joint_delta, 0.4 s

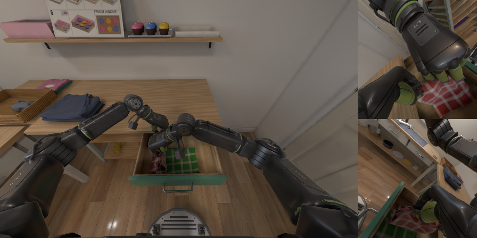R joints 55 17 -69 104 68 -66 -15, 369 93 927, 1 6 -100, -1 100 6, 0, tips 12 39 125, 21 51 126, 5 53 126, -13 47 121, -27 49 109. L joints 60 35 -62 91 88 -74 -44, 479 95 927, 1 6 -100, -1 100 6, 0, tips 19 -39 124, 22 -54 126, 5 -49 126, -12 -47 121, -27 -49 109. Torso joints 462. Base. Head 0 46. Camera 105 1 1432, 70 0 -72, 0 -100 0

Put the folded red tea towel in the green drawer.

R474537504509508526465500t507537481i498480490m500489494r500500500l500501500 L496469483483472509515500t501467483i497521491m500511494r500500500l500500500 B500500500
